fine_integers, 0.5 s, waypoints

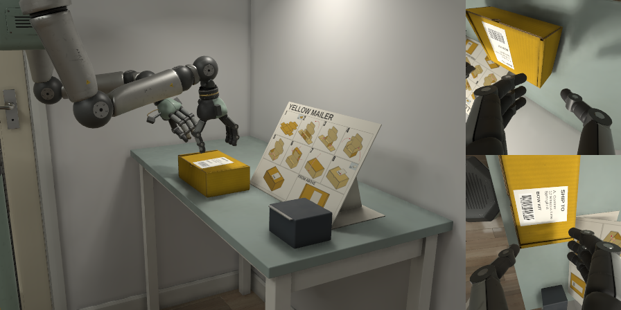R 552 -154 157, 15 2 -99, 99 6 15, 81, tips 0 -50 145, 23 49 147, 0 49 147, -23 49 146. L 539 79 138, 49 -39 -78, -8 87 -49, 57, tips 0 38 145, 23 -36 147, 0 -36 147, -23 -37 147. Base. Camera 4 -1523 526, 39 88 -27, 91 -40 0
55229,-15434,15743,20774,22183,1757,8061,0,-4956,14501,2303,4903,14669,0,4874,14676,-2303,4867,14635,53949,7869,13835,-2745,25709,-6414,5697,0,3823,14465,2303,-3566,14679,0,-3645,14661,-2303,-3673,14672,0,0,0

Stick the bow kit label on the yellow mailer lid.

52431,-22709,16196,20777,22195,1683,9013,0,-5471,14491,2303,5347,14668,0,5318,14672,-2303,5337,14664,49140,16723,14604,-2772,25638,-6562,7487,0,4723,14465,2303,-4566,14679,0,-4545,14661,-2303,-4573,14671,2,3,-3
